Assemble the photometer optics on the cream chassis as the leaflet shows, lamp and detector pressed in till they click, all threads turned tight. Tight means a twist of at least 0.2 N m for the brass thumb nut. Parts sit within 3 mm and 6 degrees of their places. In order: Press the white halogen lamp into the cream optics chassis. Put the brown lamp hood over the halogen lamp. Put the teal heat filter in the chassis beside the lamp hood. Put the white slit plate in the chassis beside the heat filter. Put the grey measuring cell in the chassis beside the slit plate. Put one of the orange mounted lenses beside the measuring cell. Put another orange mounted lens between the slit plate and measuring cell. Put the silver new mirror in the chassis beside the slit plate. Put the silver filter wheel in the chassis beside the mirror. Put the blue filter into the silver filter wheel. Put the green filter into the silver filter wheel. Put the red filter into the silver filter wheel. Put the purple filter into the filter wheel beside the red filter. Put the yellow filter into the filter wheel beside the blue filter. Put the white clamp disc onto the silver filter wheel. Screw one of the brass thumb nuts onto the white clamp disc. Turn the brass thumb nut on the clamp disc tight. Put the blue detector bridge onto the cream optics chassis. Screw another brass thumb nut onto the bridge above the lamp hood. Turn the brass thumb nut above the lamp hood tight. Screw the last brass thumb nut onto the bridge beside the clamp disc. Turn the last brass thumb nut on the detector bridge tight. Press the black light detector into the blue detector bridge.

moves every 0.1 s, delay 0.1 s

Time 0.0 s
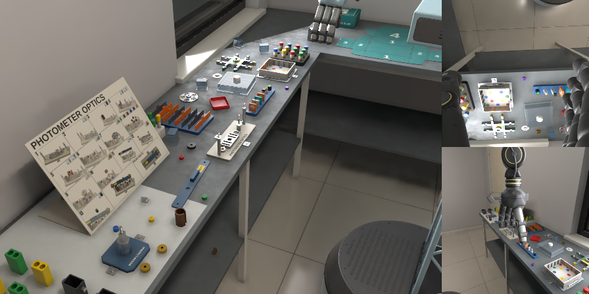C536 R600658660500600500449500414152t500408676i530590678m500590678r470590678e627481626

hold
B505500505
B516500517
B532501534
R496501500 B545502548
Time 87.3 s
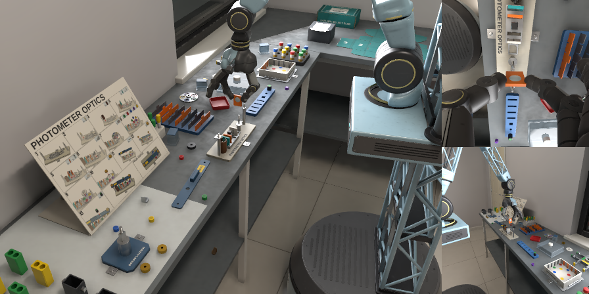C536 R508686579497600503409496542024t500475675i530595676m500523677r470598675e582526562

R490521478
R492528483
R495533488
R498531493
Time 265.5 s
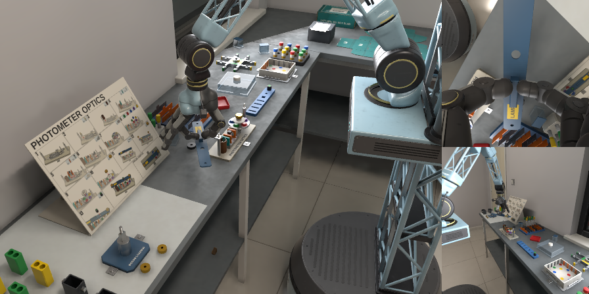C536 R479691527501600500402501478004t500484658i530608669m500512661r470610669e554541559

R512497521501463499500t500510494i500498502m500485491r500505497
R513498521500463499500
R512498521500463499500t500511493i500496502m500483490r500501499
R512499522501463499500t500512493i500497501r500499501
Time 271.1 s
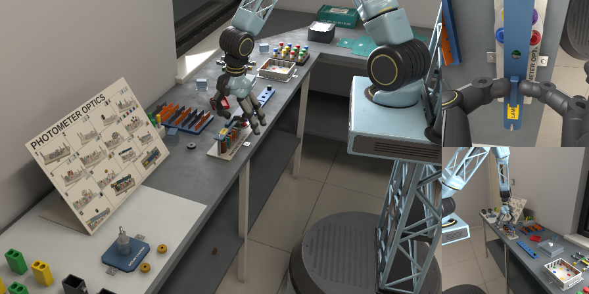C536 R504701569495600503590506458009t500482659i530607670m500515660r470607671e574546608

R497489492t500498499i500513490m500503500
R495488486500501499500t500494499m500506500r500508493
R491490477499503499500t500491500i500505496m500509500r500504497
R487493467499506499500r500504496
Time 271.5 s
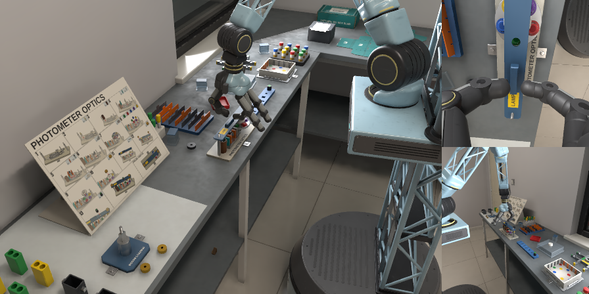C536 R502697565496600502590505457016t500480658i530622659m500519660r470621661e574545606

R483495457500509499500i500501499
R480498449500511499500r500502498e469506475
R479499444499513499500e466509474
R478500442498514499500i500503497e466510471
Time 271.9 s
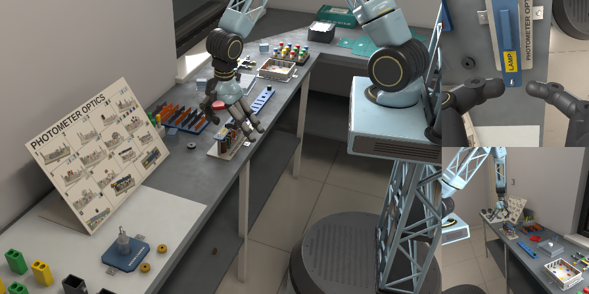C536 R495695546497600502583503444027t500474658i530622660m500524660r470625657e565546598

R478500441499514499500e466511468
R477500439499514499500
R477500439498515499500i500505496
R477500439498515499500
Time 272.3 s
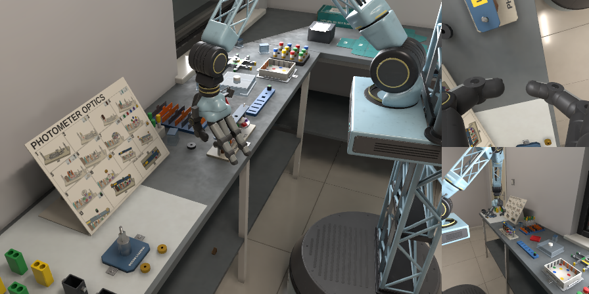C536 R485695521500600501569501428028t500473658i530622660m500524660r470625657e550551584

R477500439498514499500i500502498
R477500438498514500500
R477500439498514500500
R477499439498514500500e476518462
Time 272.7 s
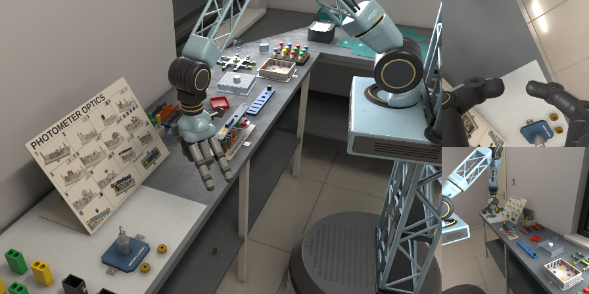C536 R475695495502600498552498415028t500473658i530625657m500524660r470625657e537557568

R477500440498515500500e478520462
R477500439498515500500e480521460
R479500441498514501500e483520460
R480500447498512501500
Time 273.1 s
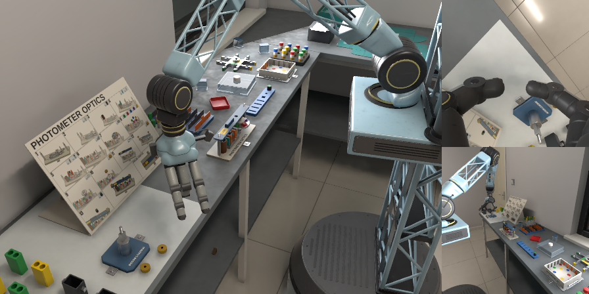C536 R466695469503600496532495405028t500473658i530624657m500524660r470625657e528566551

R482503454498510501500
R485507462499508501500
R488515470499505501500
R491522477499503501500
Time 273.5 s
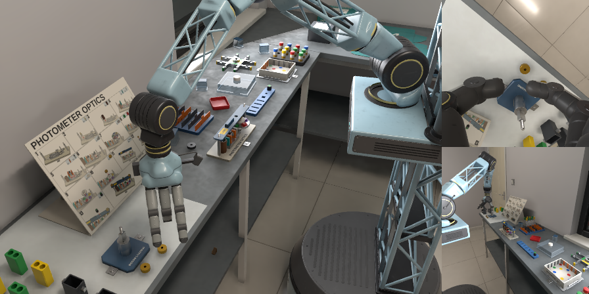C536 R459697450502600494518494402028t500473658i530624657m500524660r470625657e522574536

R493527484
R496528490
R499524495
R499519499
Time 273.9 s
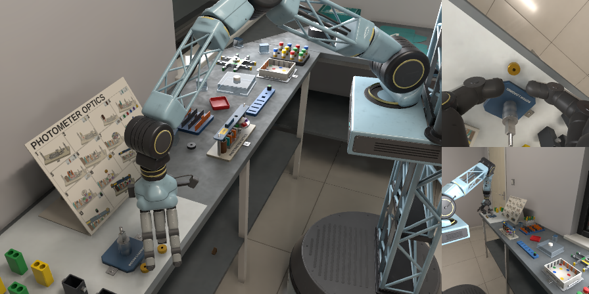C536 R456708443501600494516494402028t500473658i530624657m500524660r470625657e518583529

R500512500
hold
R501500501
hold
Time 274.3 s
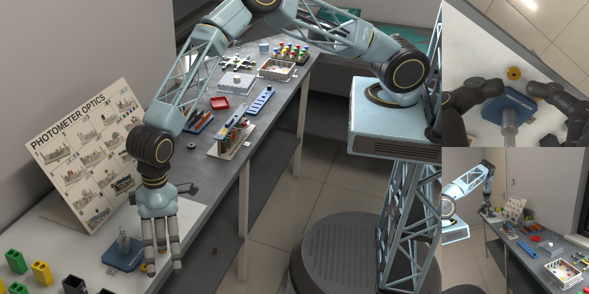C536 R456713443501600494517494402028t500473658i530624657m500524660r470625657e516586527

R500500500
R499503500
R499511499499500499500
R499517499499501499500
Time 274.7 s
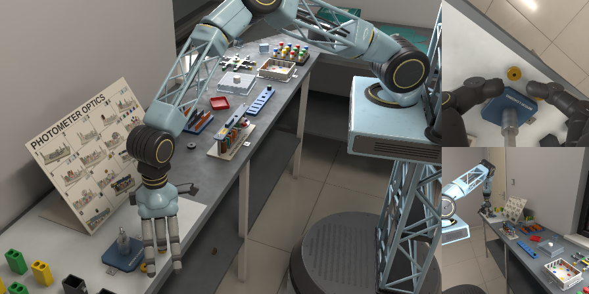C536 R456714443501600494517493402028t500473658i530624657m500524660r470625657e516586527

R499519499
R500517500
R500513501
R500509501
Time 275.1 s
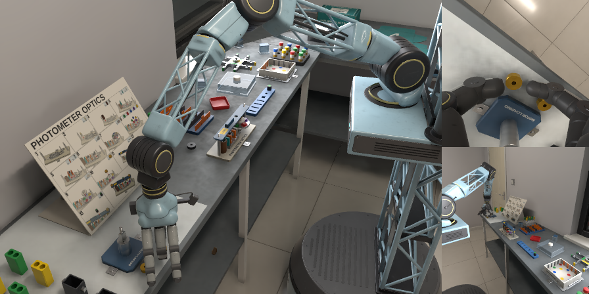C536 R456721443502600493516493402028t500473658i530624657m500524660r470625657e514591526

hold
hold
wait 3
Rt500503500m500497500
Rt500505500m500495500
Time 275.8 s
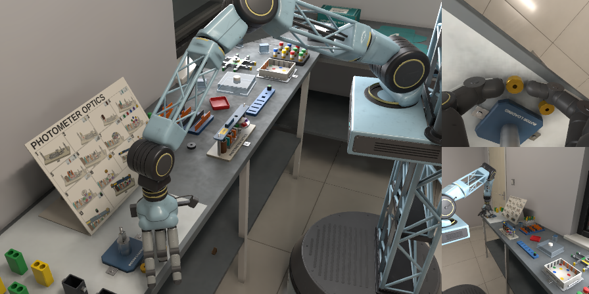C536 R456723443502600493516493402028t500473658i530624657m500524660r470625657e514592526

Rt500505500
Rt500504500m500495500
Rt500503500m500495500
Rt500500499i500499501m500497499r500499501
Rt500501498i500495504m500496497r500495505
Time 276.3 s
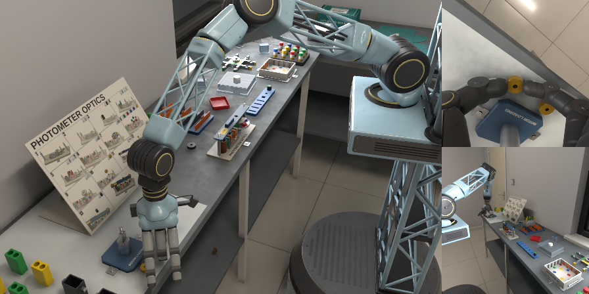C536 R456723443502600493516493402018t500478659i530624657m500519661r470625657e514592526

Ri500493506r500493506
R500498500t500504498i500493506m500495498r500493506
R500494500i500493506r500495504
R500487500m500495499r500495504
